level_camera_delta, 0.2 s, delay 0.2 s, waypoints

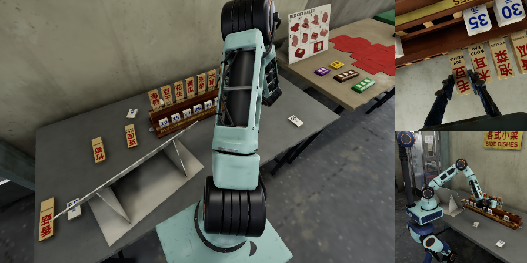R 135 499 727, -48 27 83, -87 -1 -50, 41. Base. Camera 1460, 0 80 60, 100 0 0

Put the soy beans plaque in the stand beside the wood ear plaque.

R497508504494501496490 B500500500
